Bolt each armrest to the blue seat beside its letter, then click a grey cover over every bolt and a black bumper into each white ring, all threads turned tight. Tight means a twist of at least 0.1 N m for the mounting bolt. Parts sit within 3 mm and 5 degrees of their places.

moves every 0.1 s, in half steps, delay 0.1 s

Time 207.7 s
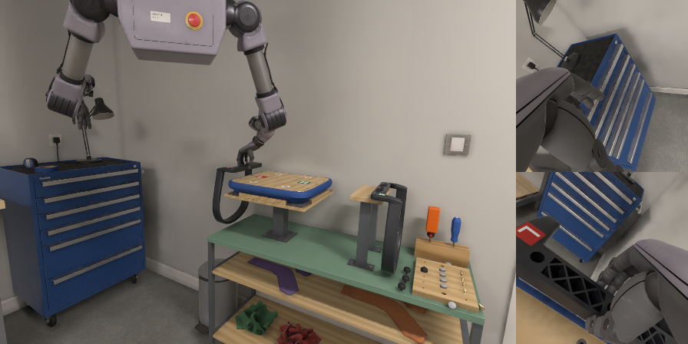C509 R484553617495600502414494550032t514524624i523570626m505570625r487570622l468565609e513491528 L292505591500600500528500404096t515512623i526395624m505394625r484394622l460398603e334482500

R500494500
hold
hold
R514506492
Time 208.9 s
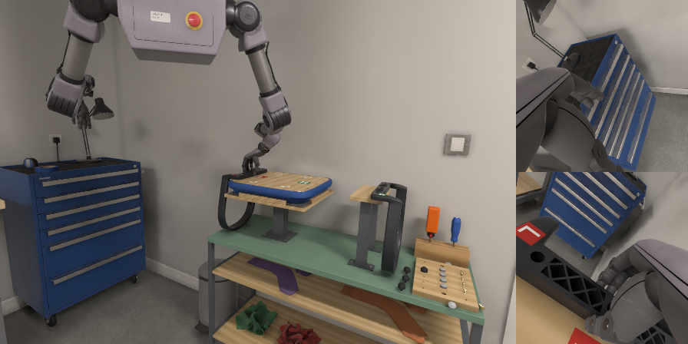C509 R491561613495600502414495550032t515524624i523570626m505570625r487570622l468565609e517490525 L292505591500600500528500404096t515512623i526395624m505394625r484394622l460398603e334482500

hold
R499498502
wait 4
R499502502500500500500t502525493i499485496m500491497r500495499
Rt501500500i500499500m500499500r500499500l500499500
R500500500t500499500i500501500m500501500r500501500l500501500
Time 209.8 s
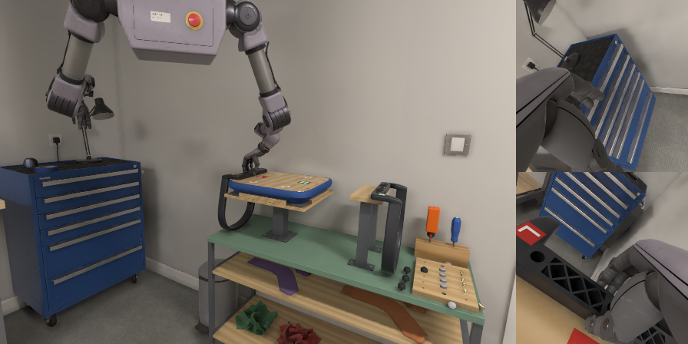C509 R490561613496600502414495550032t515523624i523570626m505570625r487570622l468565609e517491526 L292505591500600500528500404096t515512623i526395624m505394625r484394622l460398603e334482500

Rr500501500
Rt500501500i500501500m500501500r500502500l499503500
Rt500500499i500501500m500501500
Rt500497500i500505500m500505500r500505500l499505500
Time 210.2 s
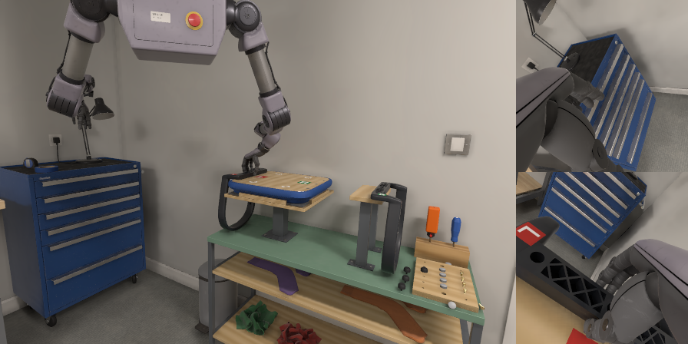C509 R491561613495600502414495550037t515521624i523573626m505572626r487572622l468567609e517490526 L292505591500600500528500404096t515512623i526395624m505394625r484394622l460398603e334482500

Rt500492500i501508500m500508500r499507500l498510500
Rt500492500m500508500r499508500l498511500
Rt500496500m500504500r500504499l498508500
Ri500500499m500500499r500500499
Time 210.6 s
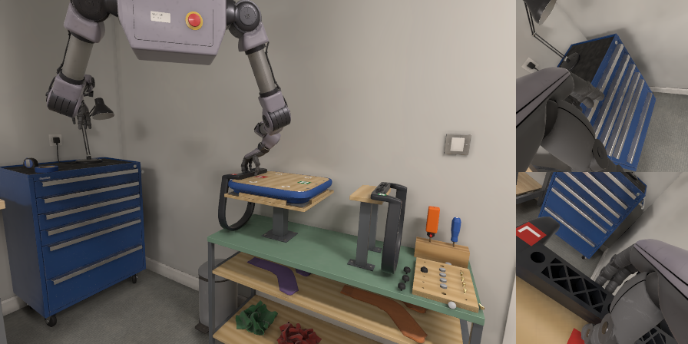C509 R491561613495600502414495550052t515513624i523580626m505581626r486580622l465578609e517490525 L292505591500600500528500404096t515512623i526395624m505394625r484394622l460398603e334482500

Rt500501500
Ri500499500
Rm500499500
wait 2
R500496500
R500488500
R500472500
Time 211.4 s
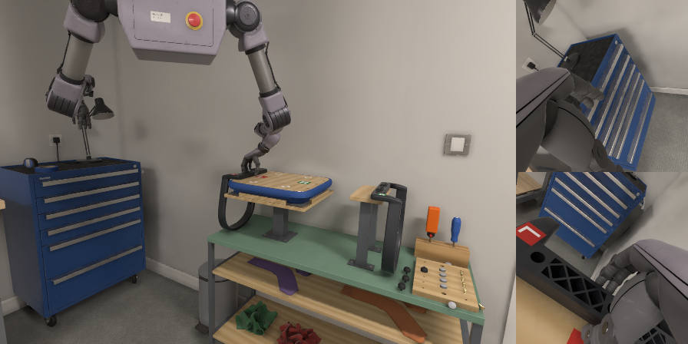C509 R490561613495600502414495550050t515514624i523579626m505579625r486579621l465579609e518490525 L292505591500600500528500404096t515512623i526395624m505394625r484394622l460398603e334482500

R500454500
R500454500
R500474500
hold
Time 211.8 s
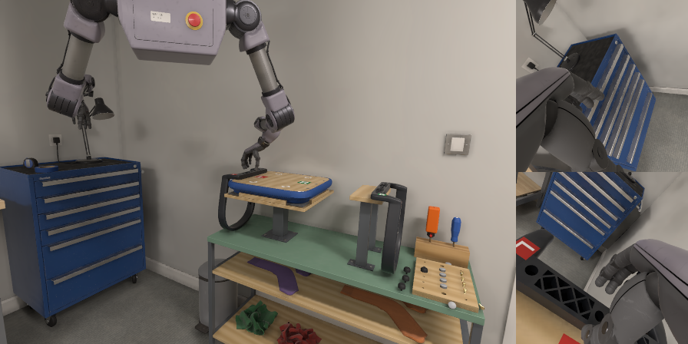C509 R491552613495600502414495550050t515514624i523579626m505579625r486579621l465579609e521489524 L292505591500600500528500404096t515512623i526395624m505394625r484394622l460398603e334482500

hold
hold
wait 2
R501502498
hold
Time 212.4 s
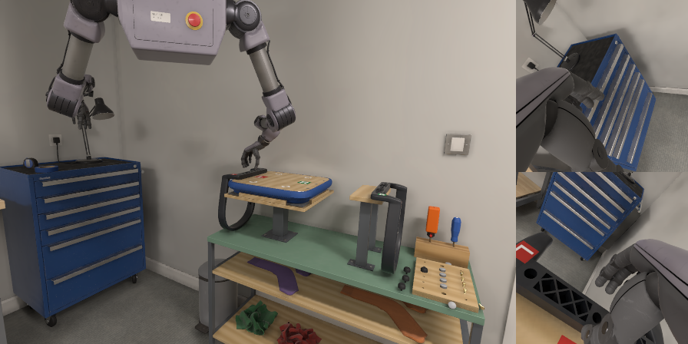C509 R490552613495600502414495550050t515514624i523579626m505579625r486579621l465579609e521489524 L292505591500600500528500404096t515512623i526395624m505394625r484394622l460398603e334482500

hold
hold
R500484500m500501500r500501500l500501500
R500464500
R507440505i500501500
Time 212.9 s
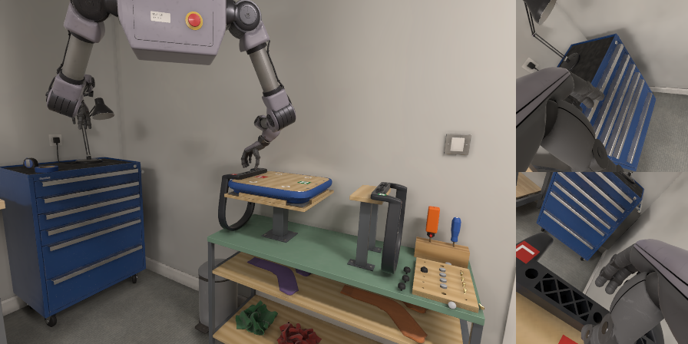C509 R490550613495600502414495550050t515514624i523579626m505579625r486579621l465579609e523489523 L292505591500600500528500404096t515512623i526395624m505394625r484394622l460398603e334482500

R513422509498498499500
R526410516
R536406523
R542410525
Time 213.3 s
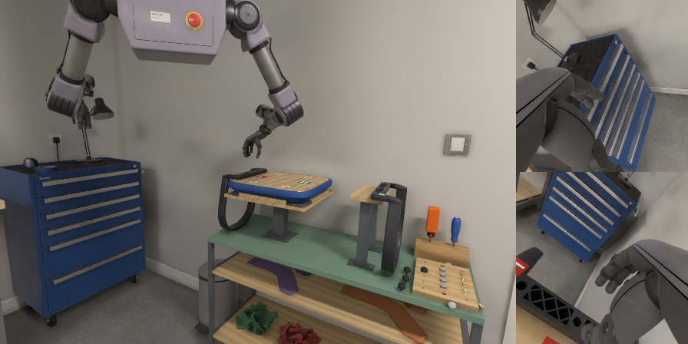C509 R494534616496600502413496549051t515514624i523580626m505579625r486580621l465580609e534481526 L292505591500600500528500404096t515512623i526395624m505394625r484394622l460398603e334482500

R543410527499500497500
R545410528
R544412525499500497500
R537428521
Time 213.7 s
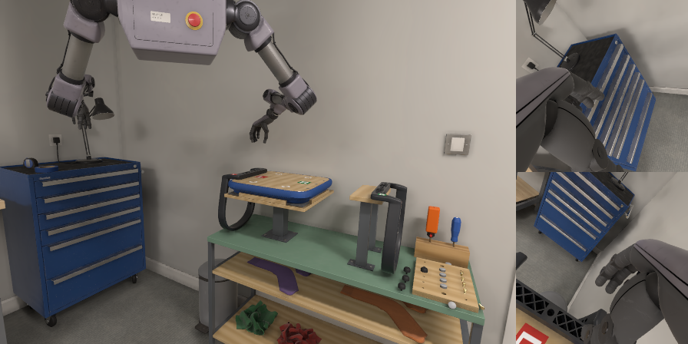C509 R504515621497600501413497550051t515514624i523580626m505579625r486580621l465580609e545469532 L292505591500600500528500404096t515512623i526395624m505394625r484394622l460398603e334482500

R528444515
R516470508500500500500
hold
hold
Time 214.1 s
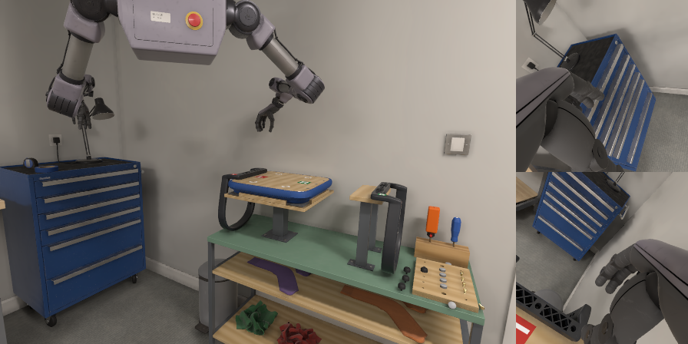C509 R509504624498600501413498549051t515514624i523580626m505579625r486580621l465580609e549463535 L292505591500600500528500404096t515512623i526395624m505394625r484394622l460398603e334482500

hold
B499499500
B496497500
B491494499
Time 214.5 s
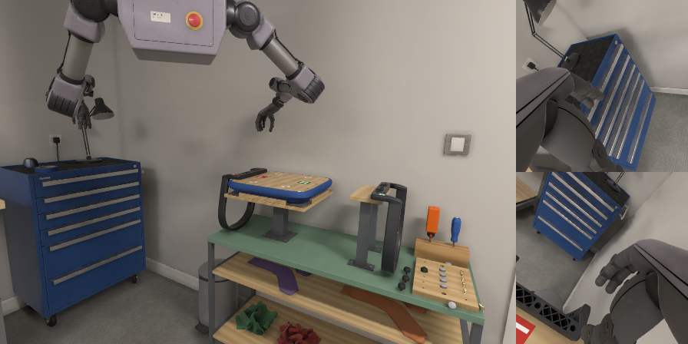C509 R509505624498600501413497549051t515514624i523580626m505579625r486580621l465580609e550463534 L292505591500600500528500404096t515512623i526395624m505394625r484394622l460398603e335482499

B485490499
B478485499
B471480499
B465476498
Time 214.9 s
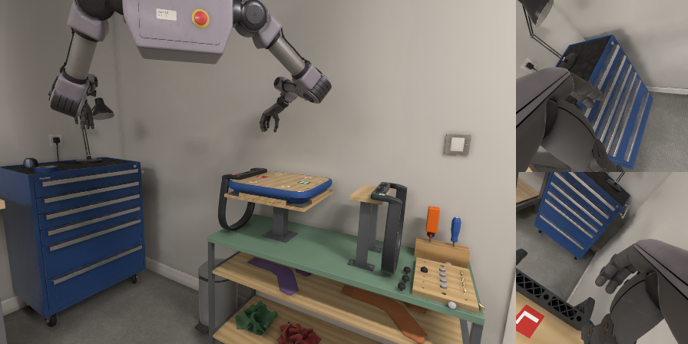C509 R517505617498600501413498550051t515514624i523580626m505579625r486580621l465580609e558463527 L301505585500600500527500404096t515512623i526395624m505394625r484394622l460398603e343482493

B460473498
B456470498
B450466498
B446463497
